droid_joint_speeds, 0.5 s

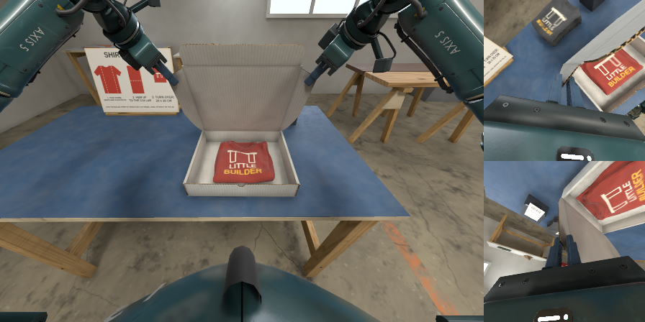R joints 94 41 -59 88 -102 88 -12, 591 -190 296, 56 26 -78, -73 60 -32, 11. L joints 97 42 -63 86 -99 86 -12, 594 194 295, 55 -27 -79, -73 -61 -30, 11. Torso joints 288. Base. Head 0 42. Camera 113 0 423, 74 0 -67, 0 -100 0

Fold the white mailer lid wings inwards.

[-0.03, 0.02, -0.02, 0.22, -0.18, 0.02, 0.67, 0.92, -0.01, 0.02, -0.03, 0.22, -0.18, 0.02, 0.68, 0.92, 0.000, 0.000, 0.000, 0.000, 0.00, 0.00]
